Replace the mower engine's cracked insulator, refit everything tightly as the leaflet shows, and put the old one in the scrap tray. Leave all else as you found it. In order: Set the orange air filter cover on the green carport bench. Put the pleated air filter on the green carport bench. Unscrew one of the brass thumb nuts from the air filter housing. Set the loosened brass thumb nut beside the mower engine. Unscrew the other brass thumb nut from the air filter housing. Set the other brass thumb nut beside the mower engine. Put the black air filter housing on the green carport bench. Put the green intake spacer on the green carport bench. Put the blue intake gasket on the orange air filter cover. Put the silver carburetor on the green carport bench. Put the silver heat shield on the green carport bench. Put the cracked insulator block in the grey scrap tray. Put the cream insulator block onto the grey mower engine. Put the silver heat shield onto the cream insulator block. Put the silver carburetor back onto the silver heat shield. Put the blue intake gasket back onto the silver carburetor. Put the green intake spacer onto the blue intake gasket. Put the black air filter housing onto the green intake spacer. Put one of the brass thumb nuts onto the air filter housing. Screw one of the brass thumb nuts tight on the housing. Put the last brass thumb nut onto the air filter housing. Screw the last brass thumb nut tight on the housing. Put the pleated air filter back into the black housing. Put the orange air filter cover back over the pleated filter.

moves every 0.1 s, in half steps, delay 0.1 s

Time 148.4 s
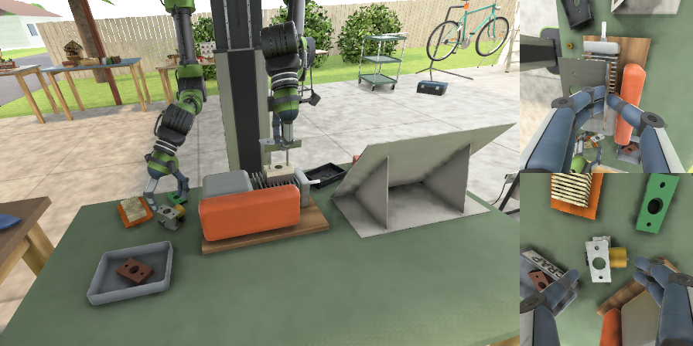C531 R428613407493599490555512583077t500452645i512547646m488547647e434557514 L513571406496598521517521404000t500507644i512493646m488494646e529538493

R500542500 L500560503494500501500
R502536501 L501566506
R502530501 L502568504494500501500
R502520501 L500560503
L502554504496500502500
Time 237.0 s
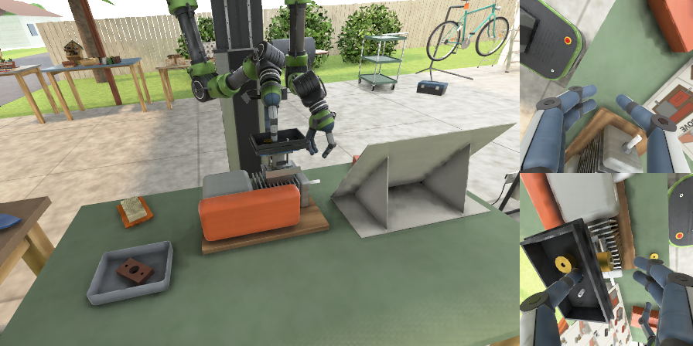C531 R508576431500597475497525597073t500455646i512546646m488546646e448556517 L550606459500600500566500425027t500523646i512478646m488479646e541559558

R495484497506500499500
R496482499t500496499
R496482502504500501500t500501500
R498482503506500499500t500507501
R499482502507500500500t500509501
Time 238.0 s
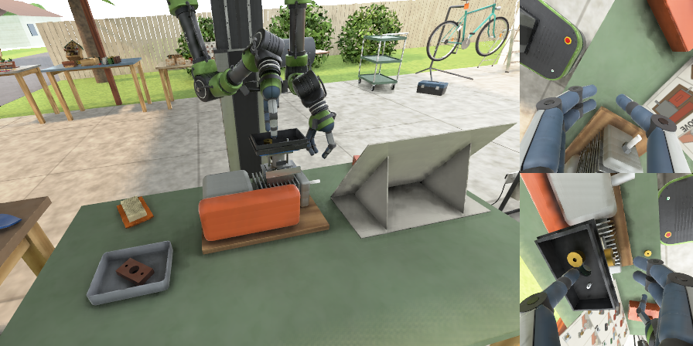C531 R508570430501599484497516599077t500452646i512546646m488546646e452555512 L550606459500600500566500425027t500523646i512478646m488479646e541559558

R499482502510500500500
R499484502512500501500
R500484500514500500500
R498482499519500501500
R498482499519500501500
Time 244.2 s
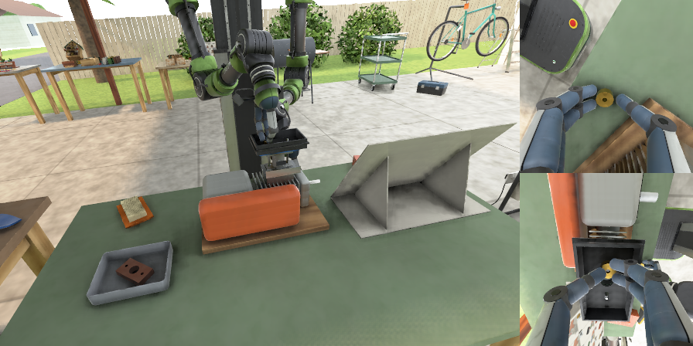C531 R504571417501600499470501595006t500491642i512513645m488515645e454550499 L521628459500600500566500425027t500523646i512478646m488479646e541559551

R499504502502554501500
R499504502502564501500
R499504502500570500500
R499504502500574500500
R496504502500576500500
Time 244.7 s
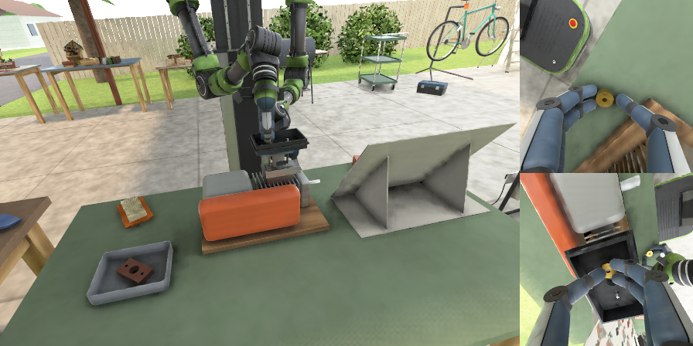C531 R504571417500600500507500600006t500491642i512513645m488514645e457549498 L521628459500600500566500425027t500523646i512478646m488479646e541559551

R496504502500578500500
R496504502500578500500
R498504503502578501500
R498504503502576501500
R498504503502574501500
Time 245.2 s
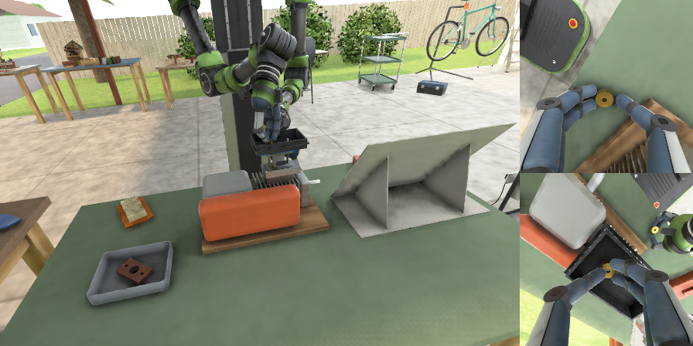C531 R503571417500600500555500584006t500491642i512513645m488514645e462546495 L521628459500600500566500425027t500523646i512478646m488479646e541559551

R496504502500568500500
R496504502500550500500
hold
hold
hold
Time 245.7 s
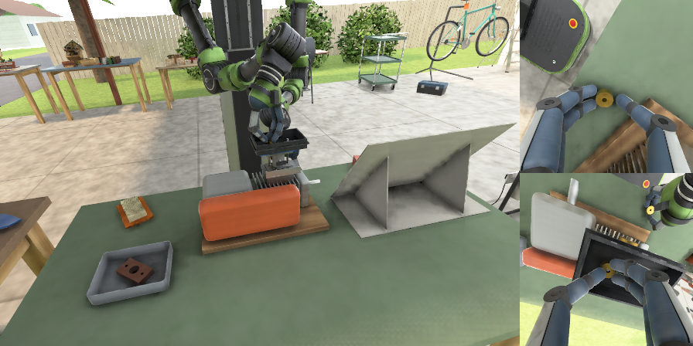C531 R503571417500600500580500560006t500491642i512513645m488514645e465543491 L522628459500600500566500425027t500523646i512478646m488479646e541559551

R499504502
hold
Lt500495500i500504500m500504500
Rt500515492i500485493m500485494
R499502502t500499500i500498499m500497499 Lt500494500i500504500m500504500
Rt500488503i500507501m500506501 Lt500494500i500504500m500504500
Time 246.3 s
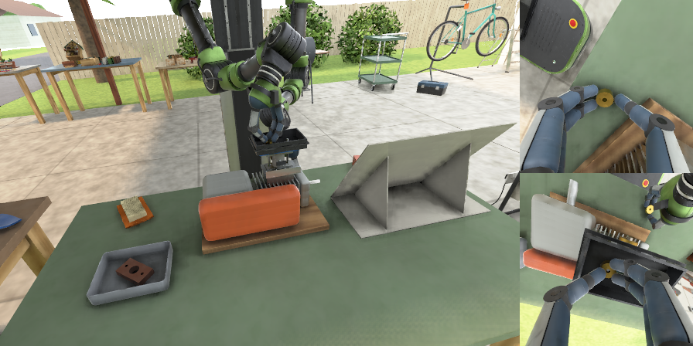C531 R503571417500600500581500559006t500491642i512513645m488514645e466542491 L521628459500600500566500425021t500519646i512481646m488481646e541559551

R497500500t500486504i500509501m500508501 Lt500499499i500504500m500504500
R497496500501496498500t500484504i500510501m500509501 Lt500497498i500502499m500502499
R497492500501490498500t500488503i500505501m500505501 Lt500492497i500505498m500505498
R499482502500482500500t500498500i500501500m500501500 Lt500487495i500508497m500508497
R498476503500476500500t500502500 Lt500486495i500509497m500509497
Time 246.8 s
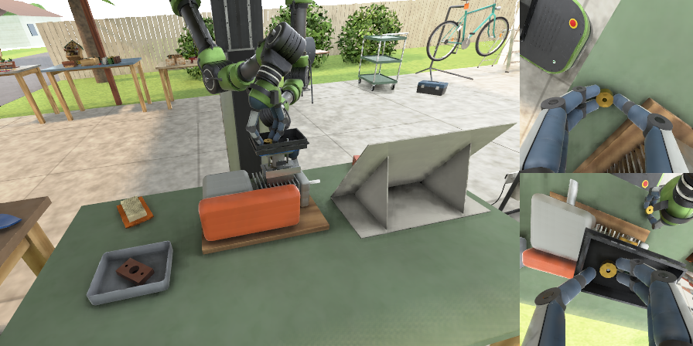C531 R503570417500600500580500560030t500475646i512522646m488522646e465543491 L521628459500600500566500425017t500517645i512483646m488483646e541559551

R498476503500472500500i500499500m500499500
R499480502498474499500t500502500 Lt500488496i500510497m500510497
R499486502498482499500
Lt500489496
R499496502500496500500
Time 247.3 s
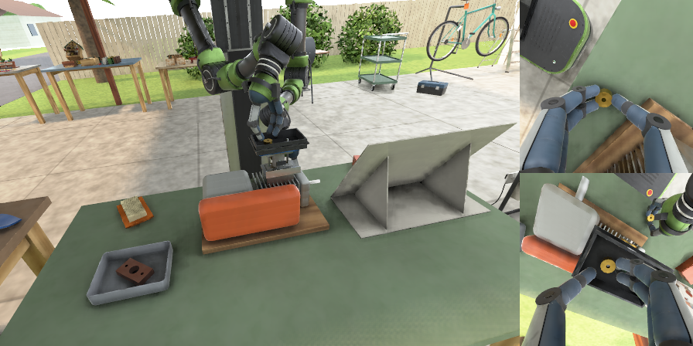C531 R503567417501600500569500572028t500477646i512522647m488522646e465543492 L521628459500600500566500425015t500515645i512482646m488483646e541559552

hold
hold
hold
R483478503t500492500i500508500m500509500
R461458504500502500500t500484500i500517500m500517500 L499496502
R422452504500504500500t500482500i500518500m500518500 L499486502
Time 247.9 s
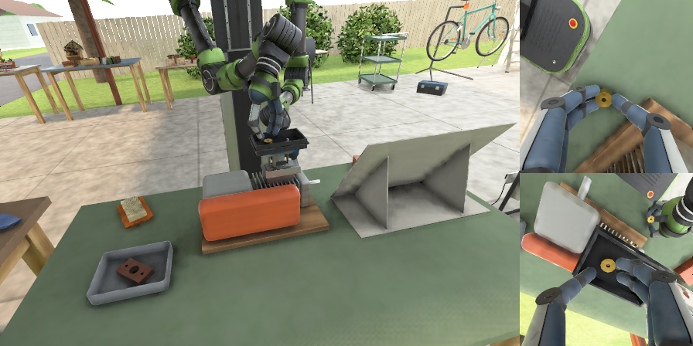C531 R503566417500600500568500574030t500476646i512523647m488523646e464544492 L521628459500600500566500425015t500515645i512482646m488483646e541559552

R389462505500506500500 L499472502
R362478506500506500500 L499444502
R352490506500508500500 L498416499
R346500507 L500390497
R346504507502508501500 L499374494500498500500
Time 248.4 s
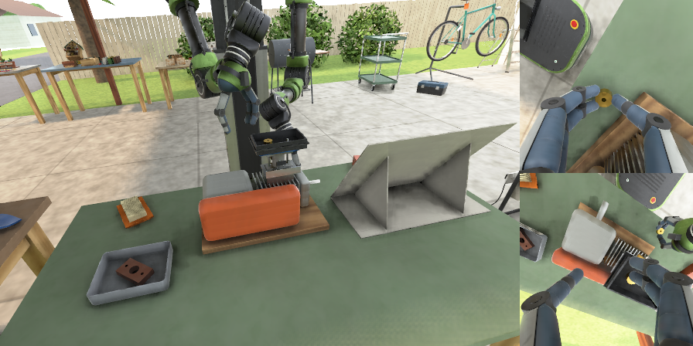C531 R482559417501600500570499571065t500458646i512540647m488540646e455547494 L521621459500600500566500425015t500515645i512482646m488483646e541559552

R346510507500508503500 L499364492500496500500
R349514507500508503500 L498360489
R349520507499508502500 L498360482501494498500
R349524507499508502500 L497362476503492500500
R352530506499508502500 L497364466503488500500
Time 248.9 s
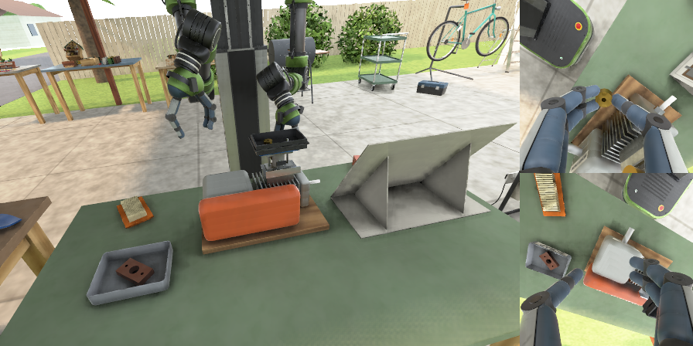C531 R452561418501600500574499567066t500458646i512541647m488541646e442552499 L521595456500600499568500426015t500515645i512482646m488483646e540559548

R353538507500508500500 L495368458502484501500
R356546507500508500500 L494374442500480500500
R359556506 L493384427500476500500
R366566507499506502500 L492404407502470501500
R372578506499506502500 L491428391502464501500
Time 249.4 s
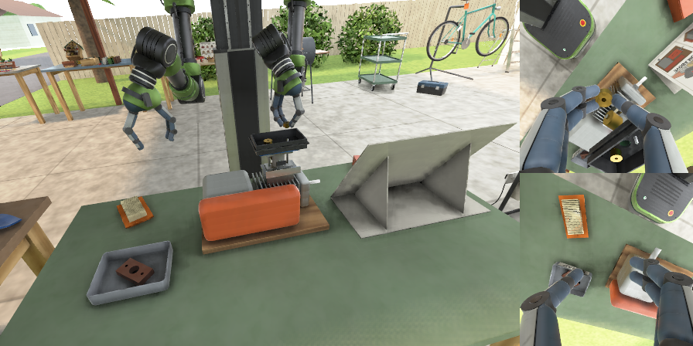C531 R422569419501600500577499563066t500458646i512541647m488541646e433555506 L520569447500600500575500434015t500515645i512482646m488483646e533556529

R382590505499506502500 L490458381502460501500
R393604506499506502500 L490484381500460500500
R409616508499506502500 L493510405500468500500
R425626506 L496526436500478500500
R445634505 L500526468t500490496i500511496m500510496
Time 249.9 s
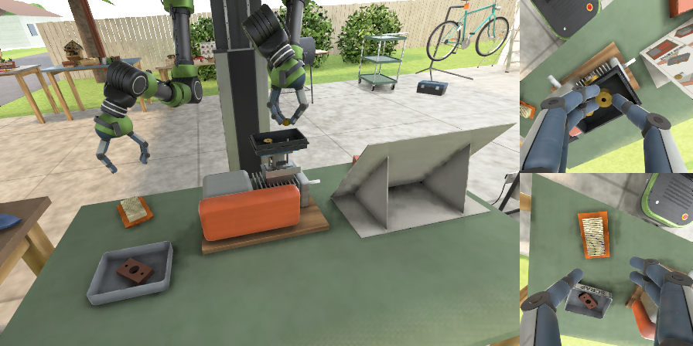C531 R399588419501600501580499560066t500458646i512541647m488541646e428556511 L518561424499600501589502455015t500515645i512482646m488483646e526545505

R462634505499502502500 L501516488
R479618505 L501506498497498500500
R491596503
R498560503
hold
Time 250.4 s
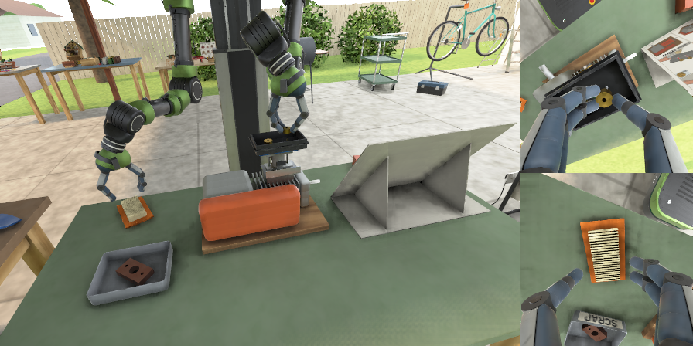C531 R391613420501600501581499559066t500458646i512541647m488541646e427557514 L518565420499600501592501460015t500516645i512483646m488484646e525544502

R502510501
hold
hold
hold
hold
hold
